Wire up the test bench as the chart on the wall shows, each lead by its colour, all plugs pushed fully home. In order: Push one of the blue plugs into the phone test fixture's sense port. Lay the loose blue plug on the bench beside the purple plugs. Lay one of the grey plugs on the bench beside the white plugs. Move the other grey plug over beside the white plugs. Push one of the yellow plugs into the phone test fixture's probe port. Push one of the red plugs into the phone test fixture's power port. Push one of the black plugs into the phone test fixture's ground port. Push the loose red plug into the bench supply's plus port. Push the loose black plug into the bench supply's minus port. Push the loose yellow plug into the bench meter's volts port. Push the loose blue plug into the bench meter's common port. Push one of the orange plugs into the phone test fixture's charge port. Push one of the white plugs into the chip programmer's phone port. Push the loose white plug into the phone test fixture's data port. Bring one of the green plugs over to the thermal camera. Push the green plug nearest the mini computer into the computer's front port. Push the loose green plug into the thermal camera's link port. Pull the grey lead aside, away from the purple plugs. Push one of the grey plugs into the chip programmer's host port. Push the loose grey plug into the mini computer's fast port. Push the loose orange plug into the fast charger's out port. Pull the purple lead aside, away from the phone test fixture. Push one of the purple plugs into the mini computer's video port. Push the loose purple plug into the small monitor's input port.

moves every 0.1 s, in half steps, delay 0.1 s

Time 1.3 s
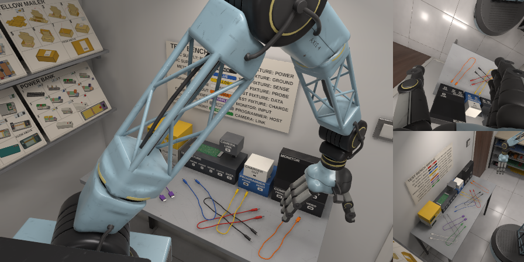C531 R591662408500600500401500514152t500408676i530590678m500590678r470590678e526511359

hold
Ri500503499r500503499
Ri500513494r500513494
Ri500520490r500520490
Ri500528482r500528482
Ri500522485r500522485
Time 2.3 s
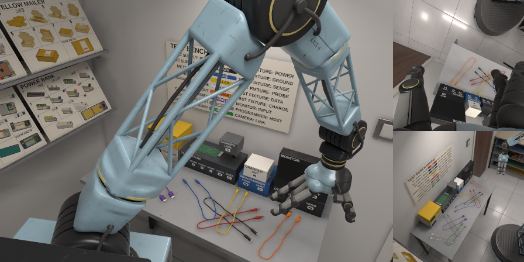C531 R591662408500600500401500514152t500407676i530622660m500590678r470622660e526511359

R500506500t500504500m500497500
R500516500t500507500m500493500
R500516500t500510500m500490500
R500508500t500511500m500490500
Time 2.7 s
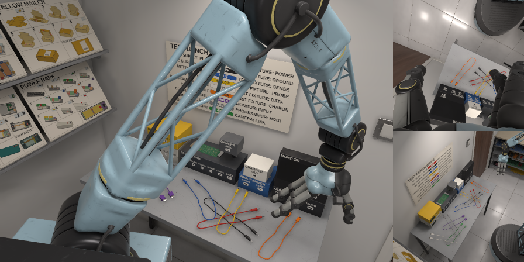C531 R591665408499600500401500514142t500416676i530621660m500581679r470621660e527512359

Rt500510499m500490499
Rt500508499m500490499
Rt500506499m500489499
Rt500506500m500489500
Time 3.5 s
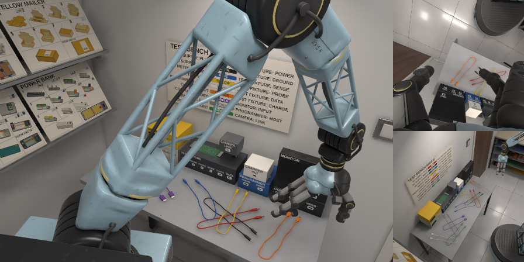C531 R592665416500600500401500514098t500433676i530621660m500555678r470621660e528512365

Rt500509500m500488498 B553500500
Rt500509500m500488493 B553500501
Rt500509500m500488488 B546500501
Rt500509500m500489485 B533500500
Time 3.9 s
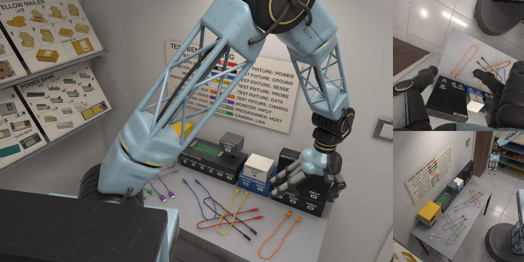C531 R595665435500600500401500514076t500442676i530621660m500541671r470621660e531512386

Rt500509500m500490489 B517500500
Rt500509496m500490494
Rt500510491m500490498
Rt500511486m500494499
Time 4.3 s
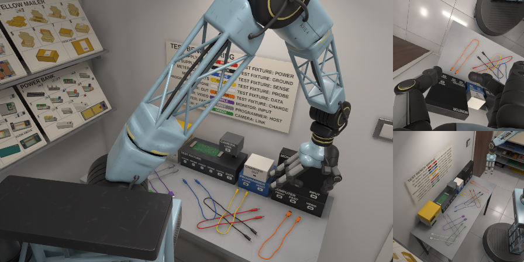C531 R595665438500600500401500514052t500453673i530621660m500528660r470621660e532512390

Rt500511485m500495500
Rt500511489m500496500
Rt500509494
Rt500507499
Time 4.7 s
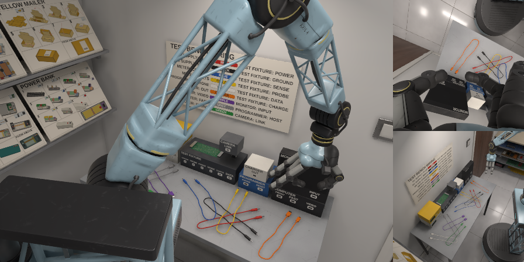C531 R595665439500600500401500514033t500467657i530621660m500523660r470621660e532512390

Rt500506501
Rt500506501
Rt500502500m500499499
Rt500503498i500502498m500494497r500502498
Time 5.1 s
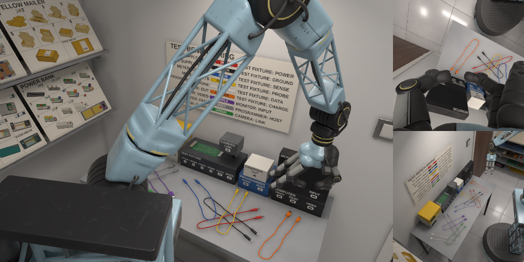C531 R595665439500600500401500514025t500473658i530621660m500522660r470621660e532512390

R490506510500498500500t500502500i500504496m500499500r500504496
R469516527500494500500t500501500i500504496m500499500r500504496
R447530551500488500500t500505499i500502498m500495498r500502498
R426542570500482500500t500502500i500504496m500502501r500504496
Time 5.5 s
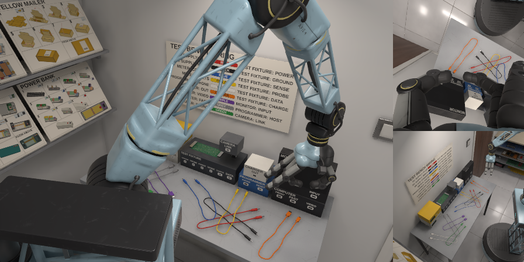C531 R590668444500600500400500510021t500475657i530620661m500519659r470620661e531512393

R414550580500480500500i500503497r500503497
R412552584500478500500t500500501i500503497r500503497
R410550584500478500500
R410550584500480500500i500503497r500503497
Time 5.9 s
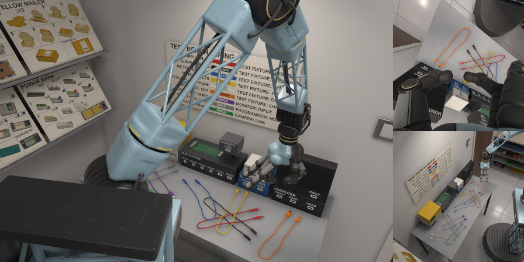C531 R570680462500600499400499493022t500476658i530617663m500521660r470617663e531516405

R410552584500480500500i500503497r500503497
R412550586502480500500
R412552584502478500500i500505496r500505496
R412550584502478500500
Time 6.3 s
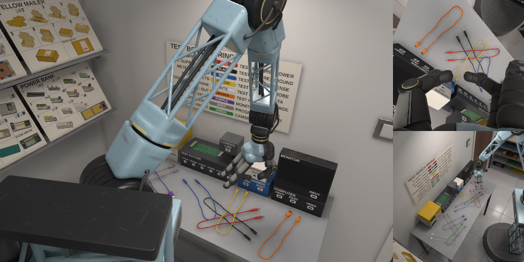C531 R554689477500600500402500480022t500476658i530616665m500521660r470616665e529521421

R410552584500478500500
R410550584500480500500i500505496r500505496
R412550584502480500500i500504496r500504496
R412550584502480500500
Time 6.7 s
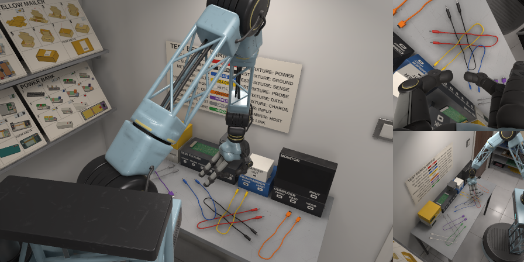C531 R535700494500600499406500466022t500476658i530622660m500521660r470622660e524529439

R410550584502478500500i500504496r500504496
R410550584502478500500
R412550584502480500500e452548581
R414552582502480500500
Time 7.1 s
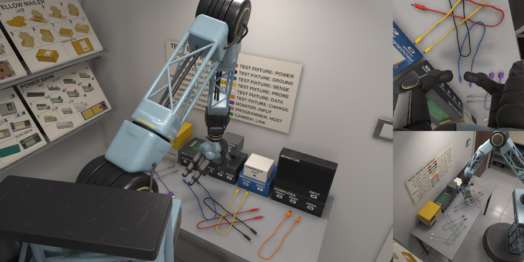C531 R515712513500600500413500451022t500476658i530621660m500521660r470621660e516539456

R428552576500482500500
R456554561500488500500
R485548546502494500500i500505496r500505496
R501540528
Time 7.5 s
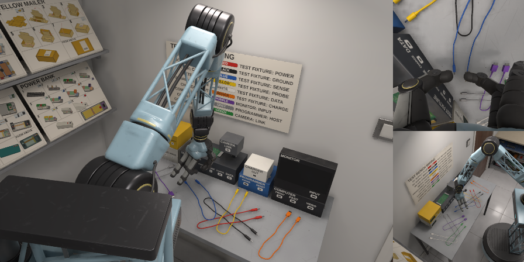C531 R507722525500600499417499444022t500476658i530623658m500521660r470623658e511550468

R508524516i500503497r500503497
R506512506
hold
hold
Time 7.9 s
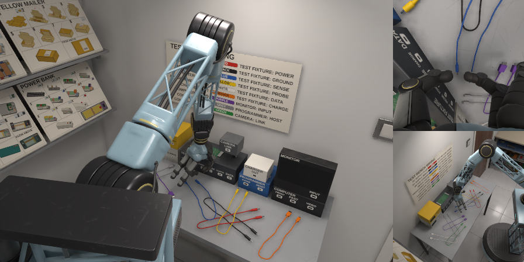C531 R507725527500600500417500444022t500476658i530625657m500521660r470625657e512554470

hold
hold
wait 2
R500526502
R502556502498500502500
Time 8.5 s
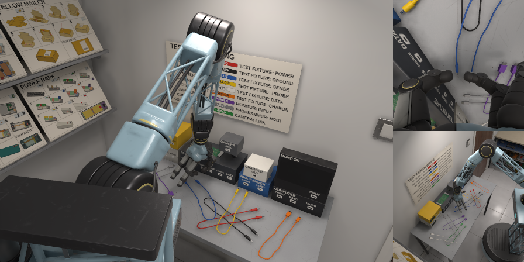C531 R507725527500600500417500444022t500476658i530625657m500521660r470625657e512555471

R502584504498502502500
R504588506498502502500
R500568502
R500540500
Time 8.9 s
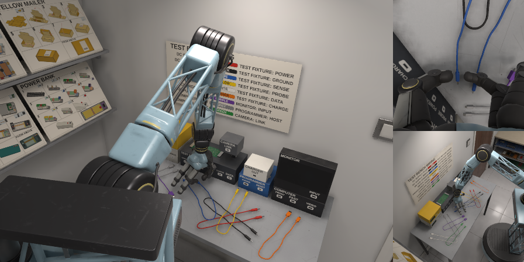C531 R508742527498600498417497445022t500476658i530625657m500521660r470625657e514569477

R500518500
R498518498
Rt500499502
Rt500498502
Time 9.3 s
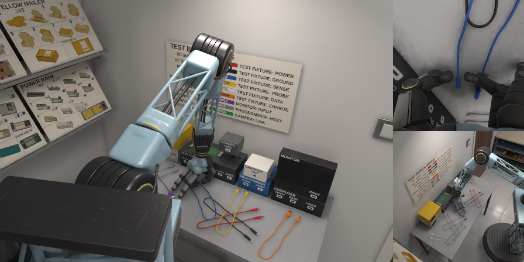C531 R508743527499600499416498445021t500477656i530625657m500522658r470625657e514570477

Rt500501501i500497502m500497500r500497502
Rt500503500i500493506m500493498r500493506
Rt500505499i500493506m500490497r500493506
Ri500492506r500492506
Rt500503501m500497500
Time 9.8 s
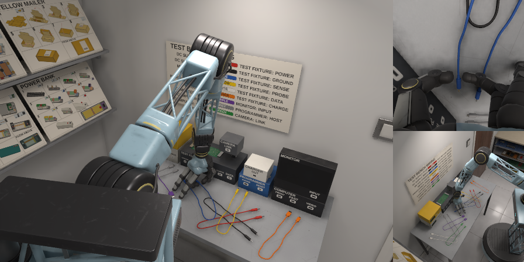C531 R508744528498600499417498445012t500480654i530622660m500514656r470621660e514571477

Rt500496504i500503497m500508504r500503497
Rt500494505i500503498r500503498
Rt500492506m500509504
Rt500496506i500503498m500503504r500503498
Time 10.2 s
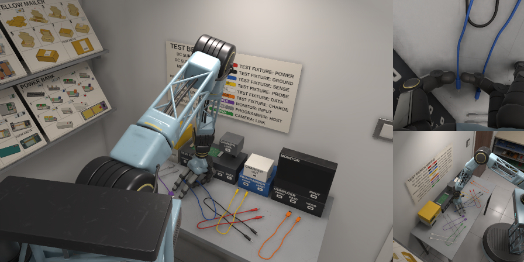C531 R508744527498600499417497445012t500481654i530624658m500516657r470624658e514571477

R500504496t500501504m500499503
R500498496t500502504i500501499r500501499
R500498496t500503502m500498502
Rt500504501m500497501
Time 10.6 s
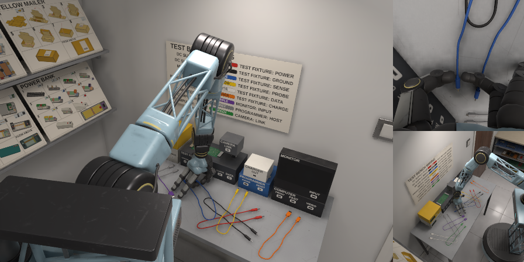C531 R508743527498600499417498445010t500482657i530625657m500515659r470625657e514569477

Rm500496501
Rt500503501m500496501
Rt500503501m500496501
Rt500503501m500495501
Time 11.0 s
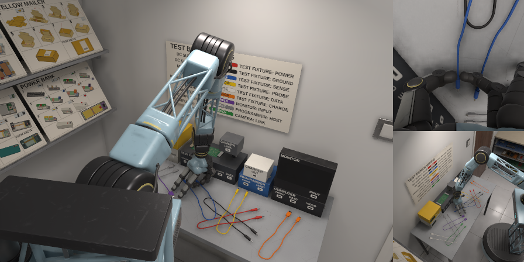C531 R508743527498600498417498445002t500486657i530625657m500511660r470625657e514569477

Rt500499500m500499500
Rt500501499i500498502m500496498r500498502
Rt500503498i500494505m500494497r500494505
Ri500493506r500493506
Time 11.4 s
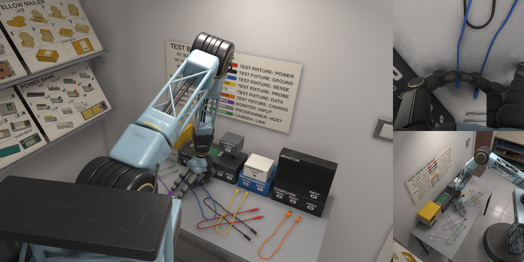C531 R508743527498600498417498445000t500487657i530623658m500510660r470623658e514569477

Ri500493505r500493505
Ri500493506r500493506
R500494500i500493505r500493505
R500486500i500493505r500493505
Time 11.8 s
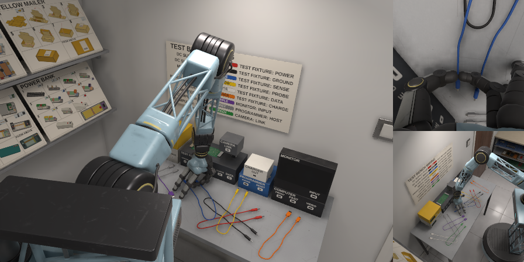C531 R508743527498600498417497445000t500487657i530617664m500509660r470617664e514569477

R500476500i500498501r500498501
R500470500
R500466500
R500466500
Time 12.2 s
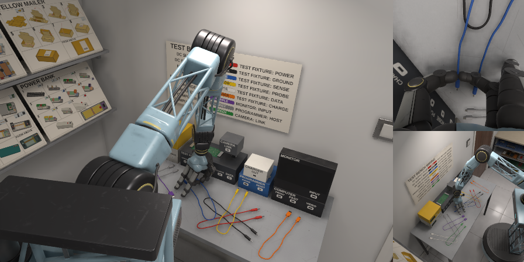C531 R508738527498600498417498445000t500487657i530608670m500509660r470609670e514565475

R500474500
R500482500
R500490500
hold
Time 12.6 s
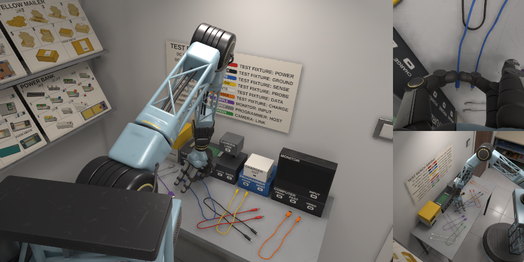C531 R508733527498600499417498445000t500487657i530609670m500509660r470609670e514561473

hold
hold
Ri500508494r500508494
Ri500509493r500509493
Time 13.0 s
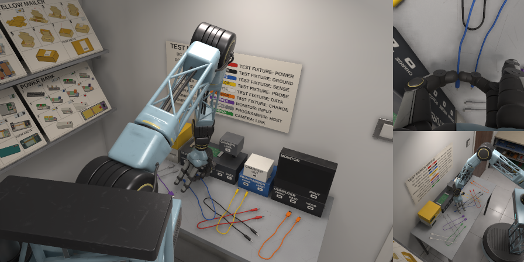C531 R508733527498600498417498445000t500487657i530610669m500509660r470611668e514561473

Ri500509493r500509493
hold
Ri500507495
hold
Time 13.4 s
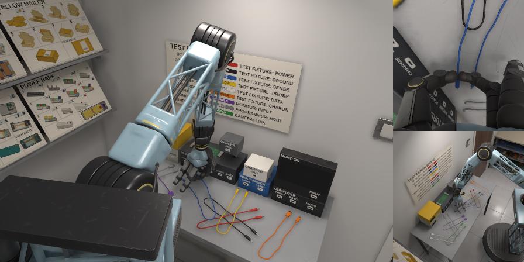C531 R508733527498600498417498445000t500487657i530614666m500509660r470614666e514561473

hold
Ri500504496
Ri500505495
Ri500507494
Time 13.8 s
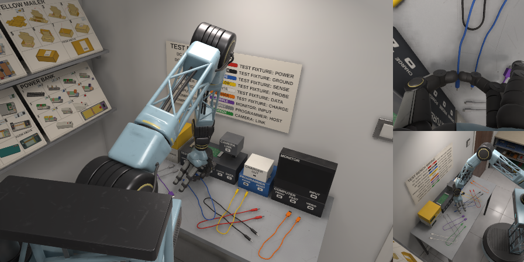C531 R508733527498600498417498445000t500487657i530620661m500509660r470614666e514561473

Ri500506495
hold
hold
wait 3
R494472490500502500500
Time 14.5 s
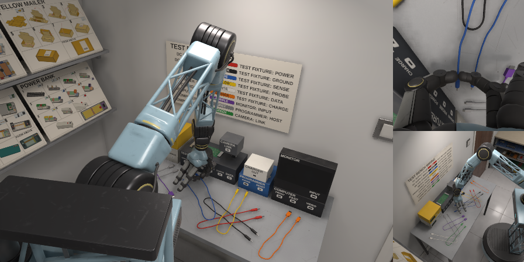C531 R508733527498600498417498445000t500487657i530626656m500509660r470614666e514561473

R490444482500506500500
R491430478502520502500
R493442478504538504500
R500466486506550504500
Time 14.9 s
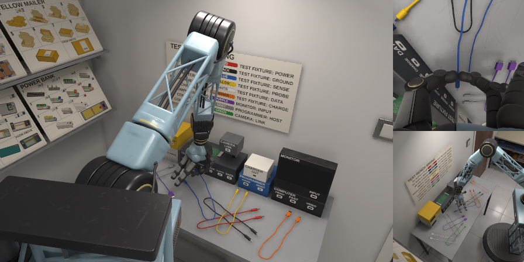C531 R506721523497600501410498457000t500487657i530626656m500509660r470614666e512550467

R502488492506554504500
R504498496506556504500
R506502496506556504500
R506500496508556502500
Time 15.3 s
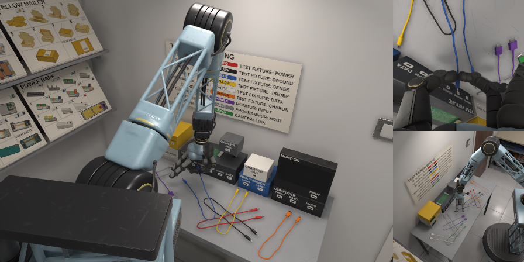C531 R507720522496600507400496501000t500487657i530626656m500509660r470614666e509546466

R506500496508556500500
R504502498508556500500
R506512498506552500500
R510532504504540500500
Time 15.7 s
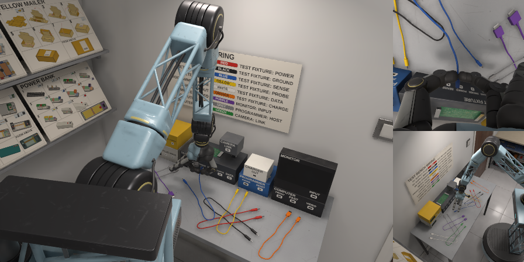C531 R508721521499599512406495535000t500487657i530626656m500509660r470614666e503545468

R510552512504526498500
R512560516502512498500
R508554514
R508544510
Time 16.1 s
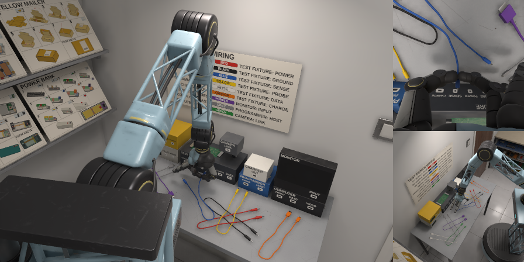C531 R510732524501599513411495546000t500487657i530626656m500509660r470614666e502554475

R506534508
R504518504
hold
hold
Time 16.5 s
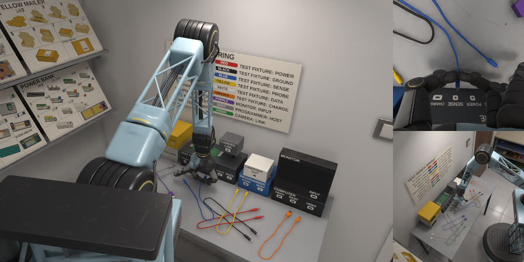C531 R511736525501599514411495545000t500487657i530626656m500509660r470614666e502558477

hold
hold
hold
R504500508i500502498r500502498
R510500516
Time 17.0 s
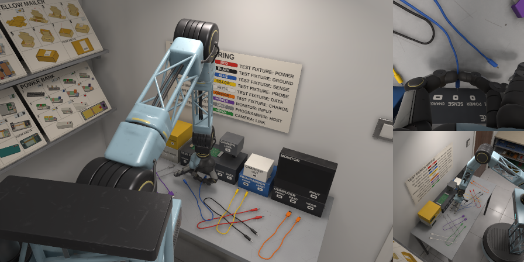C531 R511736525501599514411495545000t500487657i530626656m500509660r470614666e502558477

R515500520500502500500r500502498
R515498520i500502498r500502498
R513498520r500502498
R511498520r500502498
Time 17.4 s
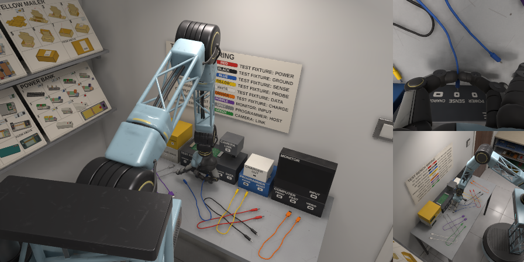C531 R514736529502599514411495546000t500487657i530628654m500509660r470610669e504560477

R510500516
R506504510
R502504506
R502504504
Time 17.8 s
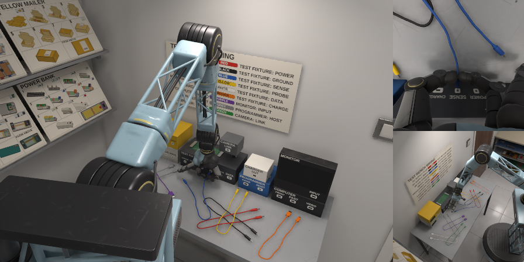C531 R516737532502599514411495546000t500487657i530629653m500509660r470606671e505561477

R502502504
R504500506
R504498508
R504498508
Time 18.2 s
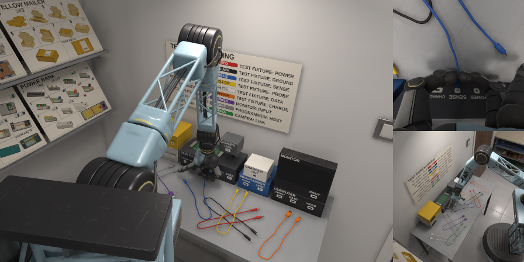C531 R516737534502599514411495546000t500487657i530629653m500509660r470606671e505562478

R502496506502496498500
R500494506504494498500
R498490506506494498500r500502499
R500492508506494498500
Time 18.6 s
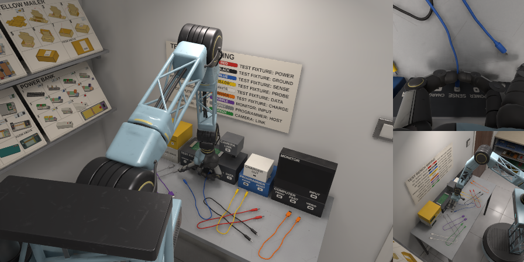C531 R516736534502599515410495544000t500487658i530629653m500508660r470606671e505561477

R500494506506496498500t500502499
hold
Rt500503498r500502499
hold
